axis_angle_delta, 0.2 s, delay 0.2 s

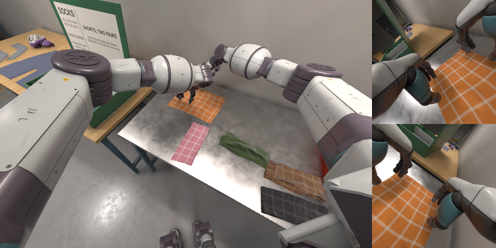R 890 -299 80, 0 2 -100, 62 78 2, 50, tips 21 23 153, 30 93 154, 6 93 155. L 768 -171 80, 0 2 -100, -80 -60 -1, 50, tips 21 -23 153, 30 -93 154, 6 -94 155. Base. Head -14 54. Camera 164 -18 673, 56 -14 -81, -25 -97 0

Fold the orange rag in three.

right position: 0.1 0.1 -0.2; rotation: -0.97 0.19 -0.16 0.4; gripper: 5.0; thumb: 0.0 0.0 0.0; index: 0.0 0.0 0.0; middle: 0.0 0.0 0.0
left position: 0.1 0.1 -0.3; rotation: -0.25 -0.96 -0.09 0.3; gripper: 4.9; thumb: 0.0 0.0 0.0; index: 0.0 0.0 0.0; middle: 0.0 0.0 0.0
head: 0.1 0.0
